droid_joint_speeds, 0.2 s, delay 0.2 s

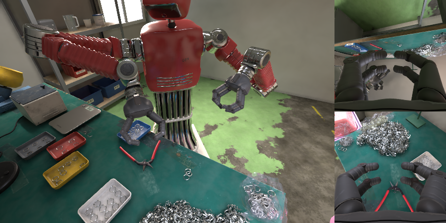R joints 139 50 -125 128 -127 55 -6, 610 -189 831, 71 12 -69, 16 -99 0, 43, tips 18 -30 131, 18 30 131, -18 30 131, -18 -29 131. L joints 49 40 -19 134 -104 86 88, 487 108 824, 32 -67 -67, 90 44 0, 13, tips 19 15 130, 18 -14 130, -18 -15 130, -18 15 131. Torso joints 211. Camera 979 -168 1207, -81 10 -58, 17 98 -6

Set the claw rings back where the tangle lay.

[0.00, 0.00, 0.00, 0.00, 0.00, 0.00, 0.00, 0.66, 0.000, 0.000, 0.000, 0.000, 0.000, 0.000, 0.000, 0.000, 0.000, 0.000, 0.000, 0.000, 0.00, 0.00, 0.00, 0.00, 0.00, 0.00, 0.00, 0.90, 0.000, 0.000, 0.000, 0.000, 0.000, 0.000, 0.000, 0.000, 0.000, 0.000, 0.000, 0.000, 0.000]
